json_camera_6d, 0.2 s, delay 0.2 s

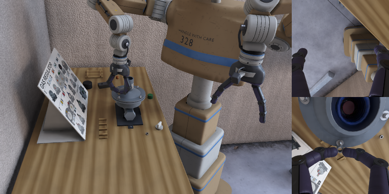R -119 -16 1162, -6 88 46, 88 27 -38, 7, tips 0 -13 130, 0 11 130. L 268 34 763, -5 87 50, -78 -35 52, 126, tips 0 75 146, 0 -74 147. Base. Camera 714, 5 -87 -49
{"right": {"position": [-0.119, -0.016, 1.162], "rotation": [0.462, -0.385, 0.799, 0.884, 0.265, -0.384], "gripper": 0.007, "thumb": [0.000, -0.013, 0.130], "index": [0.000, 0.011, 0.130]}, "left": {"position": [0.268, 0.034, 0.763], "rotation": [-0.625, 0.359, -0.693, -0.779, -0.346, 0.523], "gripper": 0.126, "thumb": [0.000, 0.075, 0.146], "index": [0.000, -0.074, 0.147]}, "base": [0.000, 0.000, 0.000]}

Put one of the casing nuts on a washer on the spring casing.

{"right": {"position": [-0.121, -0.007, 1.167], "rotation": [0.462, -0.383, 0.800, 0.884, 0.265, -0.384], "gripper": 0.000, "thumb": [0.000, -0.008, 0.127], "index": [0.000, 0.004, 0.127]}, "left": {"position": [0.268, 0.034, 0.763], "rotation": [-0.625, 0.359, -0.693, -0.779, -0.346, 0.523], "gripper": 0.126, "thumb": [0.000, 0.075, 0.146], "index": [0.000, -0.074, 0.147]}, "base": [0.000, 0.000, 0.000]}
